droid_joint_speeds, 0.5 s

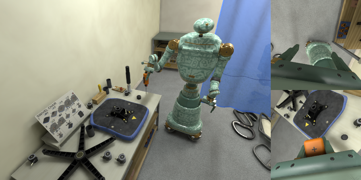R joints 14 24 13 131 72 -140 94, 438 -391 1004, 52 -17 -84, -57 -80 -20, 42. L joints 5 -3 0 106 55 -134 46, 365 195 778, -1 -15 -99, -8 -98 15, 110. Torso joints 369. Base. Camera 1579 167 1745, -71 -42 -57, -48 87 -5

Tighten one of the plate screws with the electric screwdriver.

[0.00, 0.00, 0.00, 0.00, 0.00, 0.00, 0.00, 0.71, 0.00, 0.00, 0.00, 0.00, 0.00, 0.00, 0.00, 0.00, 0.000, 0.145, 0.034, -0.066]
